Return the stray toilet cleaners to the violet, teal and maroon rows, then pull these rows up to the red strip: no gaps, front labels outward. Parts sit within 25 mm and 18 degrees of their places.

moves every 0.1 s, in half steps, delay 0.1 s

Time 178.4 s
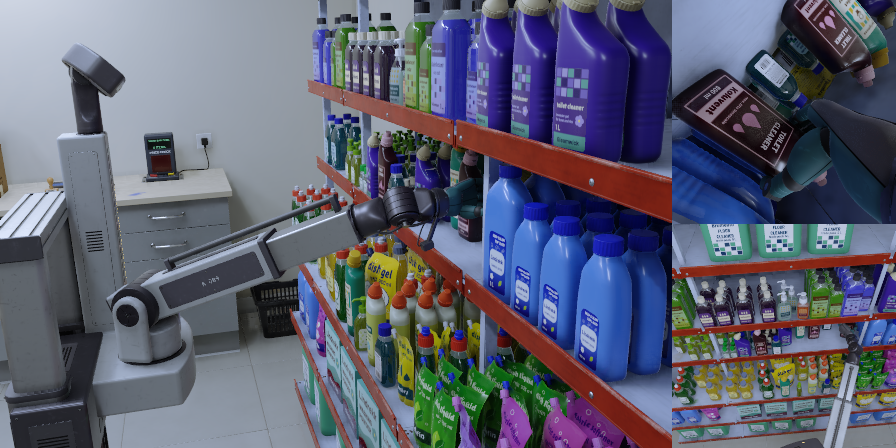C515 R593588602592500461539500592083t515501622i521601620m504598623r488598619l472596601e513594601

Rt501523499i499491502m500491500r500497501l500499501
Rt502534496i499484503m500487500r500495501
R501496502t502532496m500486500r500494501
R501490502t502532496m500485500l500499501
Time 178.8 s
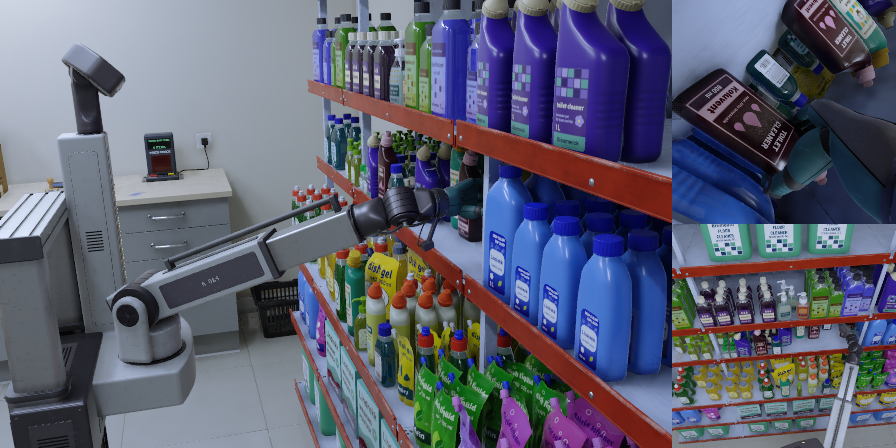C515 R593588603592500461539500592078t517505623i521598621m504597623r488597620l472595602e513594601

R500488500t501532495
Rt498532495
Rt496532495
hold
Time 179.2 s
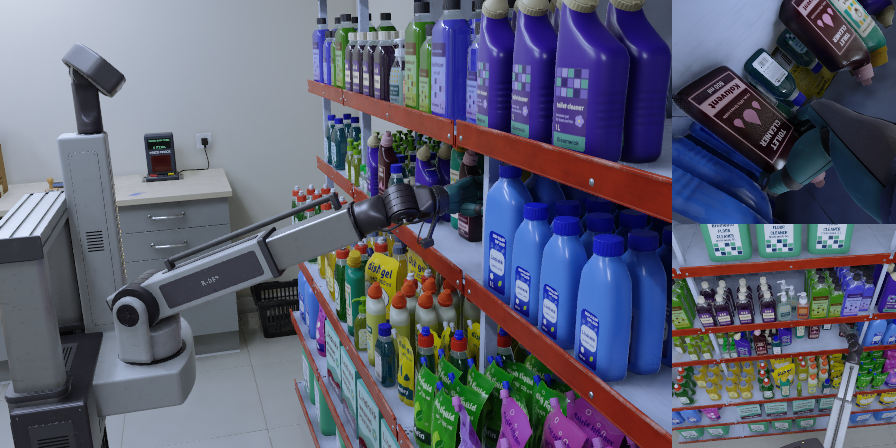C515 R593587603592500461539500592077t519505623i521598620m504597623r488596620l472594602e513593601

Rt494532495i500487503
R499494506
R496492512500498500500
R486492526500492500500
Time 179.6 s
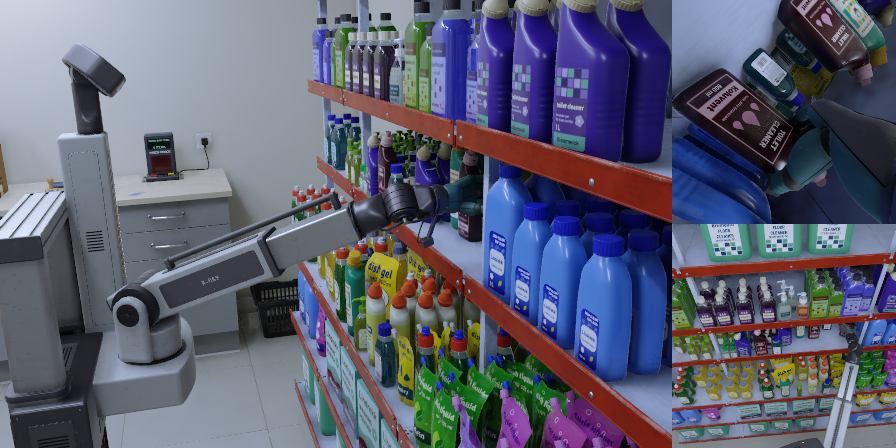C515 R592586604592500462538500592078t517504623i522598621m504596623r488596620l472594602e513593602

R476492544502488499500
R470494560502484499500
R463496572500478500500
R457498578500474500500
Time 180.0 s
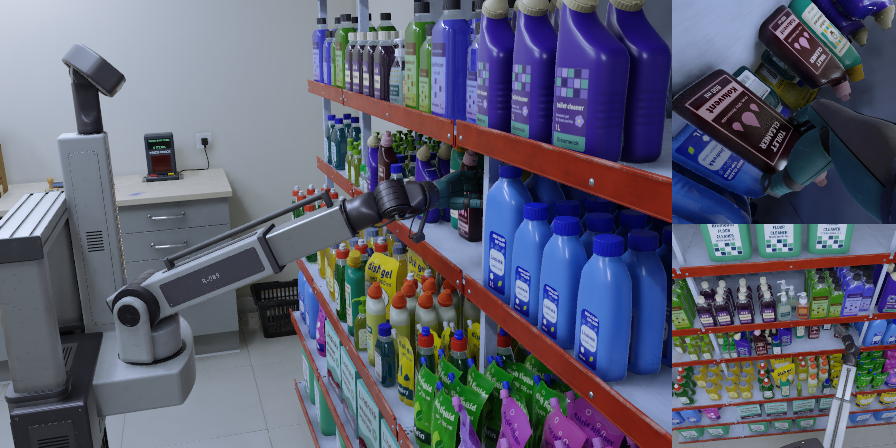C515 R586586617596500474526500596078t517504623i522598621m504596623r488596620l472594602e508592607

R457498580500474500500
R460498578499476498500t496533494i500488502m501487500r501495501
R464498576499478498500
R472498571500482500500
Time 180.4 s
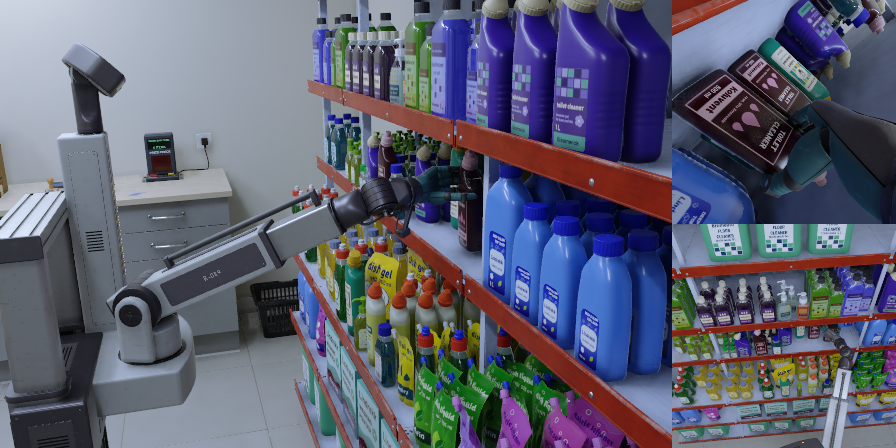C515 R576586637600499493507500600078t516504623i522598621m505596623r488596620l472594602e502593614

R482498564500488500500
R490498551497494499500i499489502r500496500
R497500540497496499500
R500504526
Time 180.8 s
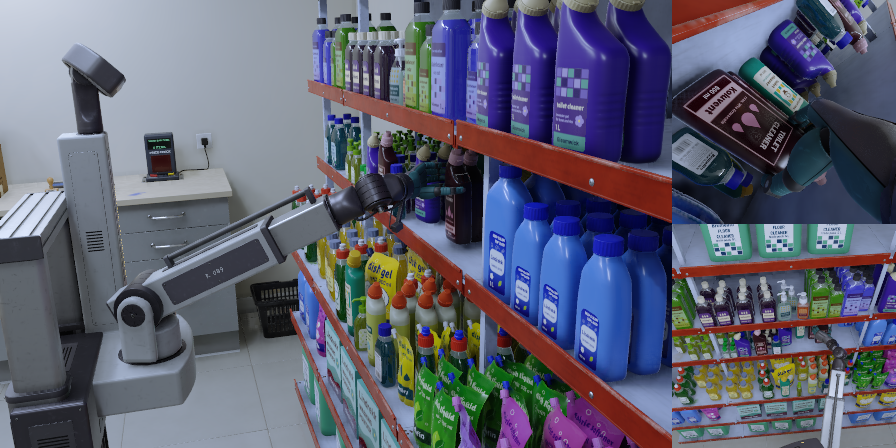C515 R574586647600499497503501600078t515504622i522598621m505596623r488596619l472594602e500593622

R500512512500498500500t497533495r500494501
R500512500
R501506497
Rt498517499i499495501m500493500r500497500
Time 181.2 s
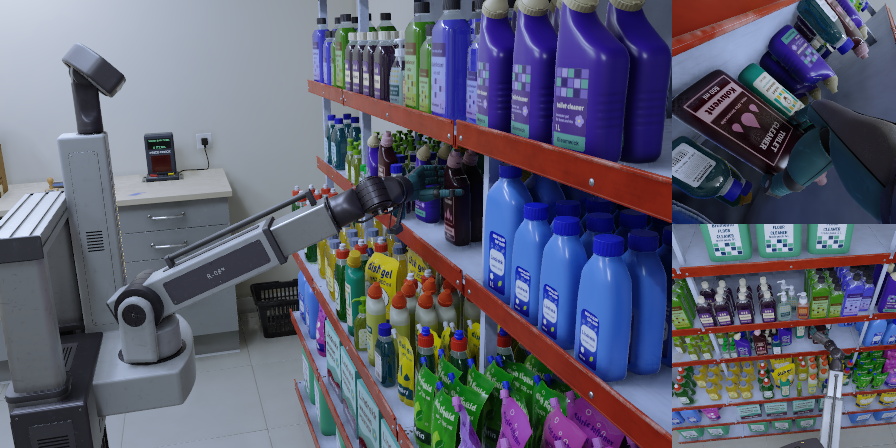C515 R574588649600499498502501600078t515504622i522598621m505596623r488596620l472594602e500595623

Rt500501500i500501500m500501500r500500499
Rt500499500r500501500
Rm500501500l500501500
Rt499501500i500501500m500501500r500502500l500502499
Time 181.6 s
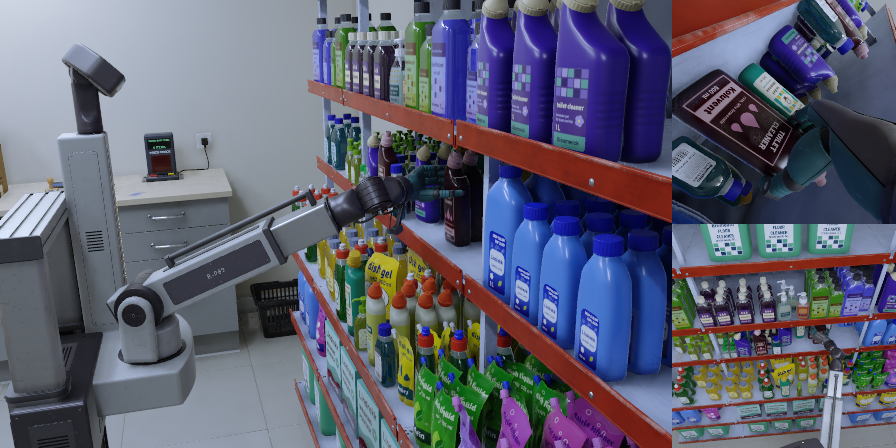C515 R574588649600499498502501600083t516500622i522599621m505597623r488597619l472594602e500595623

Rt499501500m500502500r500502500
Rt499497500i500504499m500505500r500505500l500504498
Rt499490500i499507497m500508500r500505501l500505497
Rt499487499i499507497m499508499r500505500l500505497
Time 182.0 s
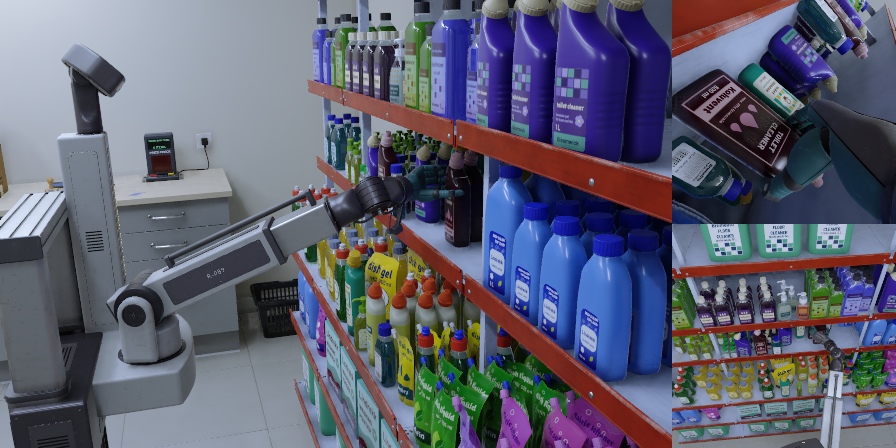C515 R573588649600499498502501600091t515497622i522603619m505602623r488602620l472598600e500595623

Rt500492499i499504498m499504499r499504500
R502502499t500498500m499500500
Rt500502500i500499500r499501500
Ri500498501
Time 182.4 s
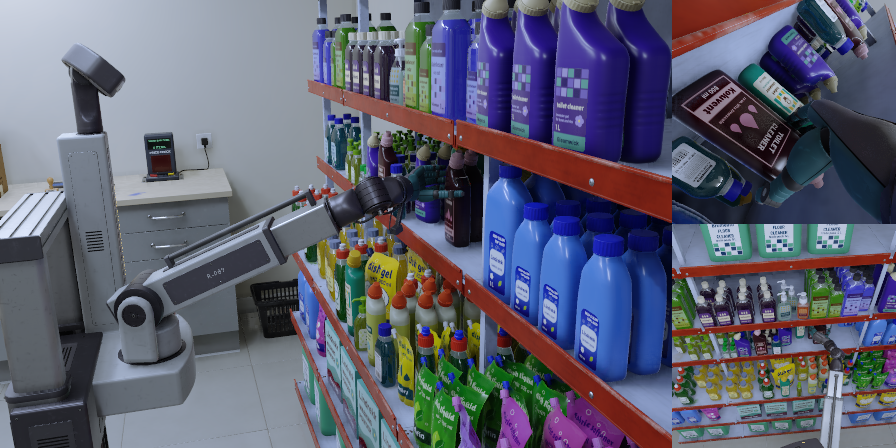C515 R573588649600499498502501600093t515489622i521606618m504605622r487606620l472601599e500595623

Ri500497501r500499500
Ri500497501
hold
hold
Rt500505500m500496500r500497500l500498501
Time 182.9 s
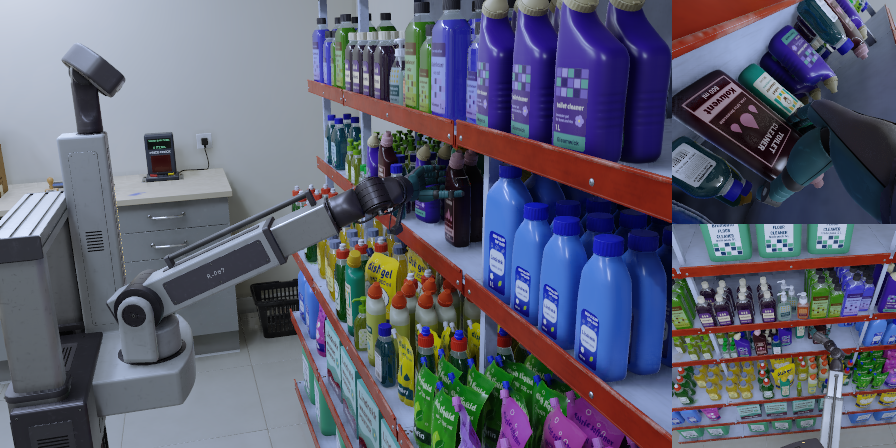C515 R573588649600499498502501600093t515491622i521603619m504605623r487605620l472601599e500595623

Rt500506500i500498501m500494500r500495500l500497502
Rt500506500
Rt500506500m500494500r500496500l500499500
Rt500505500m500494500r500496500l500499501
Rt500505500i500499500m500494500r500496500l500497502
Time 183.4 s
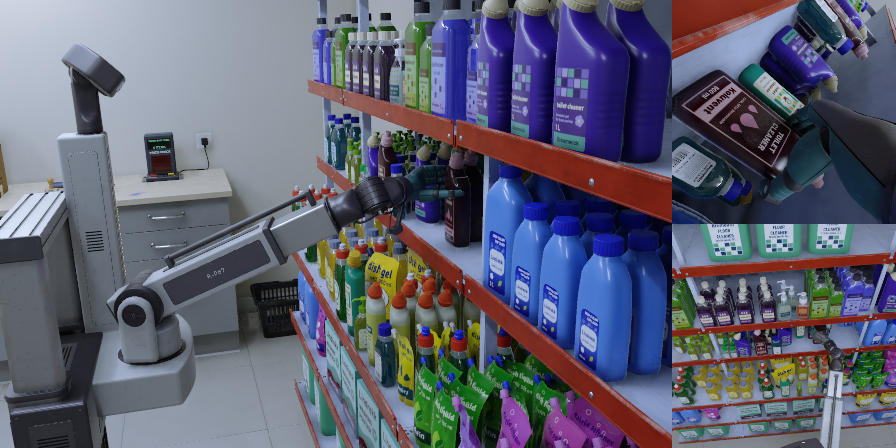C515 R573588649600499498502501600086t515499622i521601620m504598623r487599620l472599600e500595623

Rt500499500m500495500r500496500
Rt500499500m500499500r500496500l500496502
Ri500501500r500496500l500496502
Rr500496500
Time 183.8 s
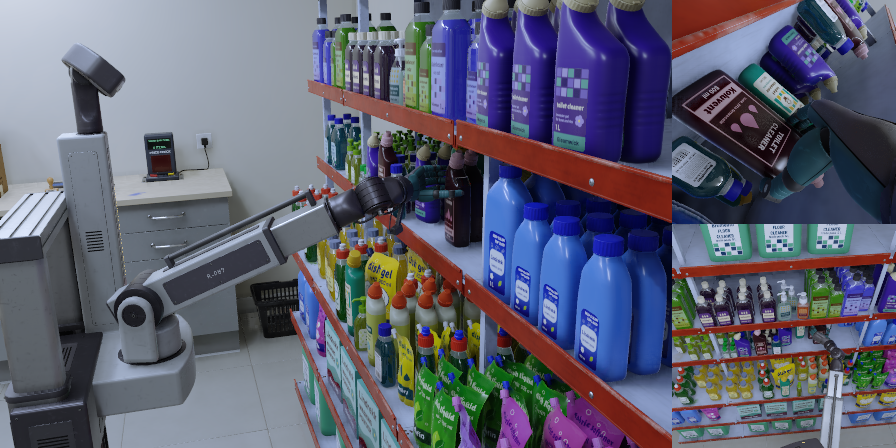C515 R573588649600499498502501600084t515498622i521601620m504595623r487593620l472594602e500595623

Rr500501500l501496502
Ri500499500l501496502
Ri500497501l500496501
Ri500499500l500496501
